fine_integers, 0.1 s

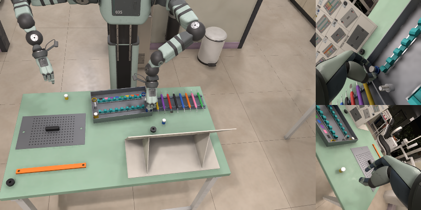R 417 -372 140, 0 1 -100, 94 34 0, 12, tips 13 22 105, 13 57 106, 6 36 63, -8 34 55. L 529 91 33, -1 -1 -100, -100 0 1, 13, tips 13 -21 105, 13 -56 106, 5 -38 55, -8 -35 49. Base. Camera 1339 -84 1048, -62 17 -77, 14 98 11
41666,-37228,14010,-17989,-25668,-156,1218,1271,2186,10469,1298,5704,10568,559,3624,6252,-817,3383,5500,52909,9082,3344,22067,-22169,-71,1314,1257,-2102,10475,1277,-5561,10555,547,-3789,5469,-835,-3516,4878,0,0,0

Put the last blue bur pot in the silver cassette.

41671,-37223,14012,-17990,-25671,-146,1263,1292,2164,10469,1213,5709,10562,557,3630,6268,-818,3392,5484,52911,9065,3345,22081,-22180,-75,1409,1260,-2033,10457,1277,-5807,10557,546,-3689,5937,-834,-3406,5397,-4,0,1
